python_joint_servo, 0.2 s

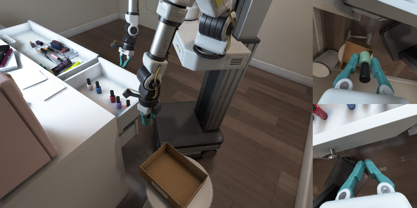R joints 13 51 19 125 -17 -12 -31, 411 -83 682, 30 30 -91, 71 -71 0, 0. L joints 43 37 9 127 -18 17 -63, 320 352 722, 0 0 -100, -71 -71 0, 25. Torso joints 561. Camera 376 801 1252, -13 -70 -71, -99 14 4
right.servo_j([0.228, 0.888, 0.337, 2.186, -0.295, -0.213, -0.538])
right.gripper.move(0.000)
left.servo_j([0.748, 0.647, 0.159, 2.216, -0.321, 0.297, -1.097])
left.gripper.move(0.025)
torso.move(0.561)

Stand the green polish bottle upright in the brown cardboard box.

right.servo_j([0.227, 0.887, 0.336, 2.186, -0.294, -0.213, -0.538])
left.servo_j([0.917, 0.712, 0.150, 2.188, -0.369, 0.264, -1.231])
left.gripper.move(0.000)
